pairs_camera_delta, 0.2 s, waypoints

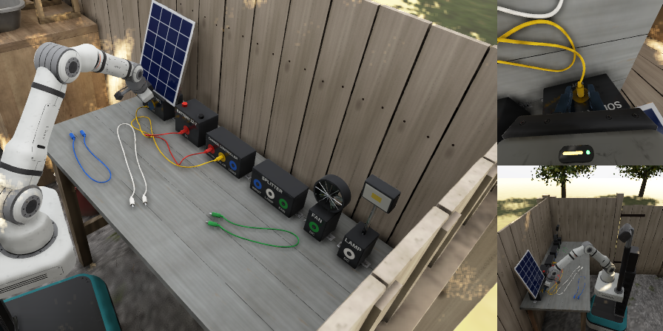R -418 -257 1671, 6 40 92, -66 -67 33, 30. Base. Camera 986, 11 -76 -65

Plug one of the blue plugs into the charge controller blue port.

position x=-5 y=-4 z=-10
